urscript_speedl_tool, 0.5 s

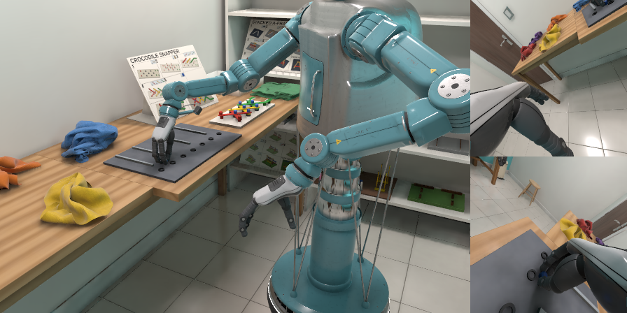R -229 544 1193, 0 100 0, -43 0 -90, 9, tips 15 34 125, 24 58 126, 7 57 126. L 77 542 801, 0 100 0, 99 0 14, 96, tips 15 12 123, 21 -106 124, 4 -106 125. Base. Camera 569, 0 41 91, 100 0 0

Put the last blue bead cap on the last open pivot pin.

speedl(in_tool([-0.002, -0.003, -0.028, 0.00, 0.00, 0.00]), a=5) # right
rq_move(255) # right
set_thumb([0.002, 0.016, -0.005]) # right
set_index([-0.002, -0.008, -0.003]) # right
set_middle([0.001, -0.005, -0.002]) # right
speedl(in_tool([0.000, 0.000, 0.000, 0.00, 0.00, 0.00]), a=5) # left
rq_move(0) # left
set_thumb([0.000, 0.000, 0.000]) # left
set_index([0.000, 0.000, 0.000]) # left
set_middle([0.000, 0.000, 0.000]) # left
set_base([0.000, 0.000, 0.000])
